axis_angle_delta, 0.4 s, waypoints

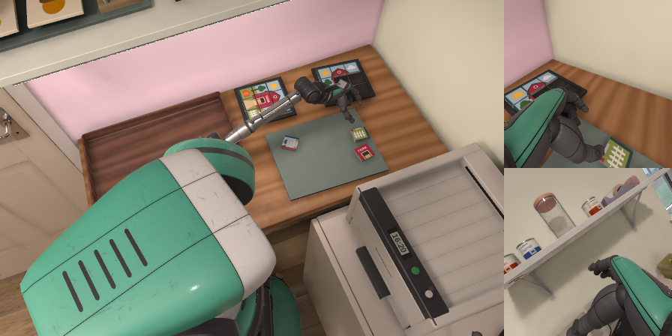R 517 -148 379, 60 79 -15, 79 -56 26, 96, tips 15 -12 123, 21 106 124, 4 106 125, -13 107 122, -28 104 102. L 438 594 61, 53 -32 -79, -47 -88 4, 41, tips 15 -8 125, 15 -85 125, 7 -43 74, -10 -40 66, -21 -39 60. Base. Camera 152 -181 1096, -4 50 -87, 100 -4 -7

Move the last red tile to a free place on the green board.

right position: 0.0 0.0 0.0; thumb: 0.0 0.0 0.0
left position: 0.5 -8.1 -0.7; rotation: 0.05 -0.04 -1.00 26.4; thumb: 0.0 0.0 0.0; index: 0.0 -0.1 0.0; middle: 0.0 0.0 0.0; ring: 0.0 0.0 0.0; little: 0.0 0.0 0.0
base: 0.0 0.0 0.0
